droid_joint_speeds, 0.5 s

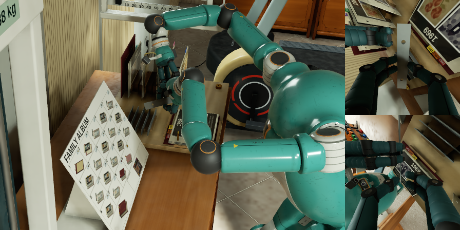R joints 104 97 -73 97 143 -90 92, 431 -287 159, -25 59 -77, 31 -70 -64, 12, tips 0 -15 145, 12 14 147, -12 14 147. L joints 108 23 -58 97 64 -66 29, 469 -235 138, 26 -66 -71, -27 66 -71, 20, tips 0 19 145, 12 -18 146, -12 -18 147. Torso joints 392. Base. Camera 691 1389 1104, -13 -84 -53, -99 12 5

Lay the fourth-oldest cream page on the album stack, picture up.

[0.25, -0.06, 0.12, -0.31, -0.37, -0.56, -0.48, 0.97, 0.000, 0.006, -0.002, 0.000, -0.005, -0.002, 0.000, -0.005, -0.002, 0.15, 0.01, -0.02, -0.05, 0.40, -0.27, -0.38, 0.95, 0.000, 0.000, 0.000, 0.000, 0.000, 0.000, 0.000, 0.000, 0.000, 0.001, 0.000, 0.000, 0.000]
